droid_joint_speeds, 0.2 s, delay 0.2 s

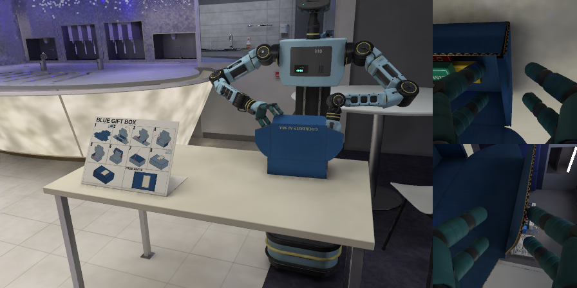R joints 22 63 -48 116 124 -18 -71, 477 -92 235, 46 85 -25, 12 23 97, 39, tips 19 -25 131, 19 30 131, -19 28 130, -19 -26 131. L joints 35 47 -70 124 33 -80 -18, 391 121 86, 31 -8 -95, 1 100 -8, 38, tips 19 28 131, 19 -27 131, -19 -26 131, -19 28 131. Torso joints 767. Base. Camera 1896 192 612, -88 -35 -32, -36 93 -4

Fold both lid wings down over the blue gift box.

[0.05, -0.07, 0.28, -0.40, 0.23, -0.79, -0.61, 0.64, 0.000, 0.000, 0.000, 0.000, 0.000, 0.000, 0.000, -0.006, 0.001, 0.000, 0.000, 0.000, 0.17, 0.78, 0.27, -0.14, 1.10, 1.04, -1.69, 0.64, 0.000, 0.000, 0.000, 0.000, 0.000, 0.000, 0.000, 0.000, 0.000, 0.000, 0.000, 0.000, 0.000, 0.000, 0.000, 0.00]
